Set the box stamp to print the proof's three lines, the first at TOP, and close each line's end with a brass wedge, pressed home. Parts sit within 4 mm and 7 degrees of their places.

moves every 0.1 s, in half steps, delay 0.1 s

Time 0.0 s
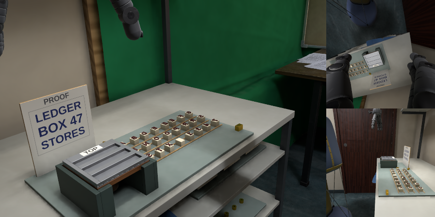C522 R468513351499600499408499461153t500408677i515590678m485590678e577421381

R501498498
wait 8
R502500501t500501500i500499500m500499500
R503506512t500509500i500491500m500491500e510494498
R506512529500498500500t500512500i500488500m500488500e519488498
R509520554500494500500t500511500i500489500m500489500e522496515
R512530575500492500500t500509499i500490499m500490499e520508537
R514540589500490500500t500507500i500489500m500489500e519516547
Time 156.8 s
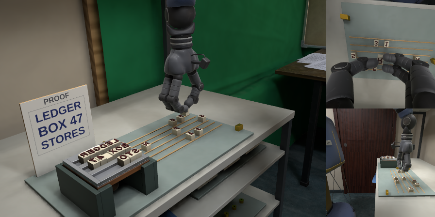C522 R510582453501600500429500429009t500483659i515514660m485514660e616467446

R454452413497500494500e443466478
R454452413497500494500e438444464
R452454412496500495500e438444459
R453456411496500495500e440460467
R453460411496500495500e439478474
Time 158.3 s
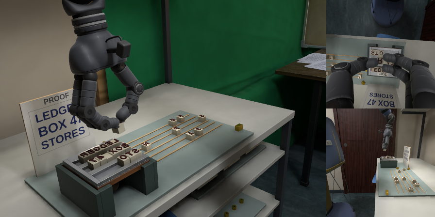C522 R473565382515599492430505429009t500483659i515514660m485514660e562445418

R492564485498500499500e468544517
R500548496e482534515
R500530496e491524513
R500514496e495514509
hold
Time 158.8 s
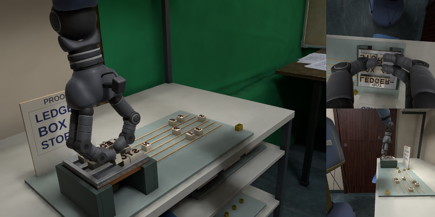C522 R472576380515598491430505429009t500483659i515514660m485514660e557451421

R499498497
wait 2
R501502498
R500506500499502497500
R502506501
R500504500
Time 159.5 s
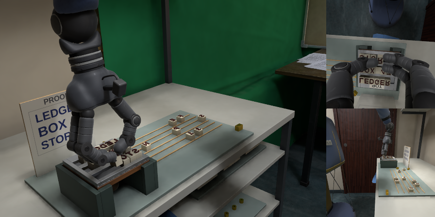C522 R472577381516598491429505429009t500483659i515514660m485514660e556453421

R503502499504500505500
R504500497509500509500
R505502496516498516500
R506504494520498518500
R506500494514500512500
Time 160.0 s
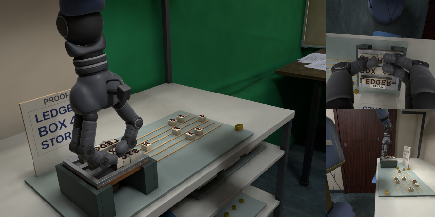C522 R472579381508600499429505429009t500483659i515514660m485514660e559451422

R502498496
hold
hold
Rt500503498i500498499m500498499
Rt500501500i500499500m500499500
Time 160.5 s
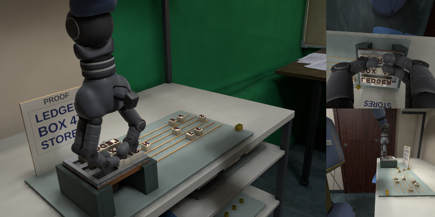C522 R473579381505600503429505430009t500483659i515514660m485514660e560450422

Rt500499500i500501500m500501500
R502494496t500497500i500502500m500502500
R503484499t500496500i500504500m500504500
R504472509t500497500i500504500m500504500e517484498
R511474534e535486508
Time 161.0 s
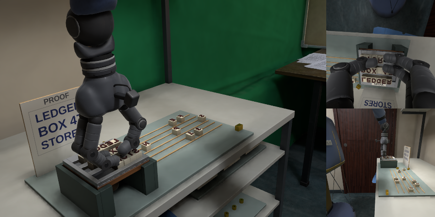C522 R473577381505600503429505430014t500480659i515517661m485517661e562448421

R521484562499500502500e548498521
R529498584e559508534
R533506598499500502500e560514537
R534512601e558518536
R533512598501500503500e557518533
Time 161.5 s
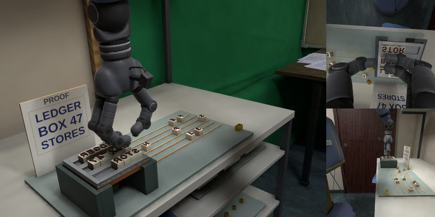C522 R480576402503600501429503430017t500479659i515519661m485519661e577450429

R532514595e555520532
R533514598501500503500e552522531
R533516598e548524529
R533518598501500503500e545524527
R533520598e541526525
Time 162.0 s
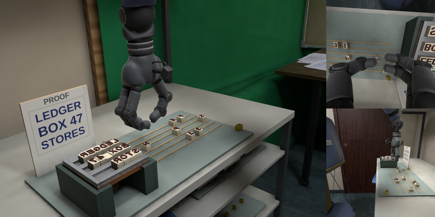C522 R488580426501600501429501430017t500479659i515519661m485519661e589454435

R534520596501502503500
R532524595e542554539
R534526596e538558539
R533528593500500500500e530546528
R530530587e522534519
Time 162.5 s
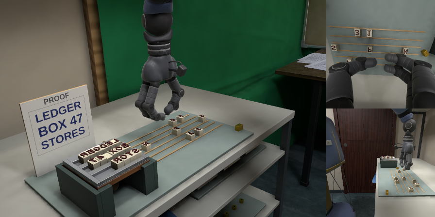C522 R498588456499600500428499430017t500479659i515519661m485519661e602466445

R523534570502500501500e516540520
R516536550e517556527
R510534528502500501500e510552524
R502526508
R499514497
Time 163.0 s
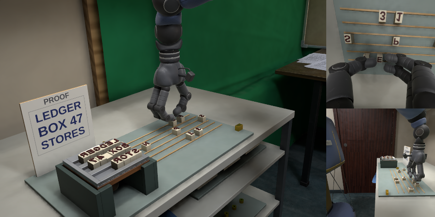C522 R503597471499600499428499430017t500479659i515519661m485519661e605476450

hold
R500498496
hold
hold
hold
